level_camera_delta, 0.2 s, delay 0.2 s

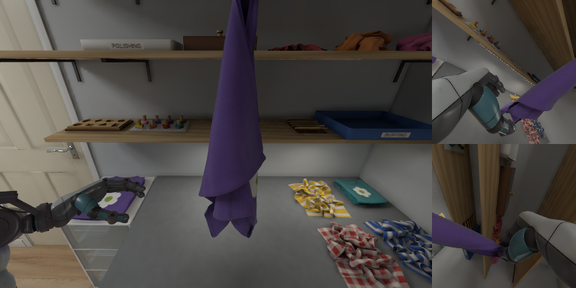R 54 -148 456, 92 38 3, -3 0 100, 0, tips 21 48 153, 31 64 155, 7 62 153. L -237 354 357, 97 26 -2, -2 -1 -100, 80, tips 22 -8 153, 30 -108 154, 6 -108 154. Base. Head 0 26. Camera 1530, 0 43 90, 100 0 0

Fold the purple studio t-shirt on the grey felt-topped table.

R509501491500466500500t505539481i497472486m500489495 L502499499500500500499t500501500i500499500m500500500 B500500500
